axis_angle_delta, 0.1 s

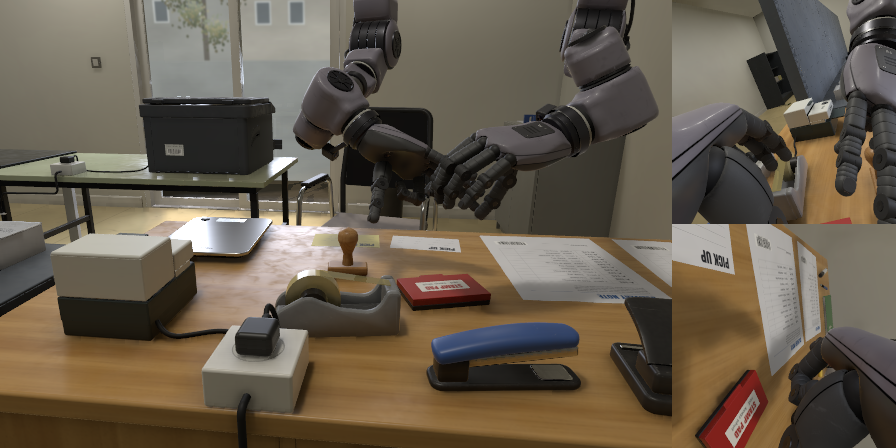R 366 -27 103, 53 36 -77, -62 78 -6, 91, tips 13 -12 123, 22 42 63, 5 147 108, -20 145 97, -45 123 84. L 397 48 141, 9 -49 -87, -70 59 -41, 65, tips 15 -6 124, 24 -86 126, 5 -86 125, -14 -86 122, -36 -86 109. Camera 1015 158 283, -87 -41 -28, -43 90 0

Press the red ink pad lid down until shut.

right position: -0.8 -0.9 1.4; rotation: 0.97 -0.16 0.16 0.2; gripper: 9.1; thumb: 0.0 -0.1 0.0; index: 0.0 0.0 0.0; middle: 0.0 0.0 0.1; ring: 0.0 0.0 0.1; little: 0.0 0.1 -0.1
left position: -0.9 0.9 1.4; rotation: -0.85 0.22 -0.48 0.3; gripper: 6.4; thumb: 0.0 0.0 0.0; index: 0.0 0.0 0.0; middle: 0.0 0.0 0.0; ring: 0.0 -0.1 0.0; little: 0.0 0.0 0.0
